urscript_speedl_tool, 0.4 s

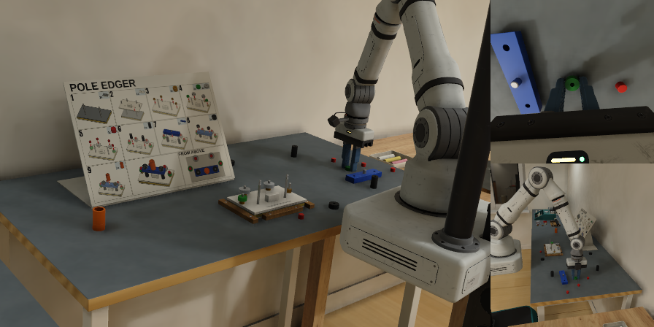R 358 600 1800, 0 100 0, -63 0 78, 22. Base. Camera 614, 3 33 95, 100 -8 0

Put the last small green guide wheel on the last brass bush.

speedl(in_tool([0.006, -0.001, -0.023, 0.00, 0.00, 0.00]), a=5)
rq_move(255)
set_base([0.000, 0.000, 0.000])
